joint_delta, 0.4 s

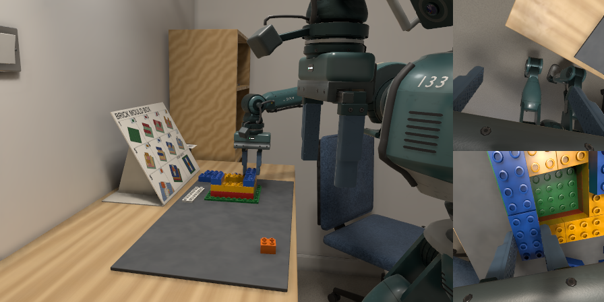R joints 57 97 -65 112 -90 81 -60, 329 -474 78, 0 0 -100, 97 -23 0, 30. L joints 128 57 -101 119 118 -98 62, 350 226 272, 0 0 -100, 0 -100 0, 110. Torso joints 321. Base. Camera 499 632 368, -8 -98 -20, -100 8 2

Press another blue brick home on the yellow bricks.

R486491485489490473497470 L499494500495501500501500 T499 B500500500
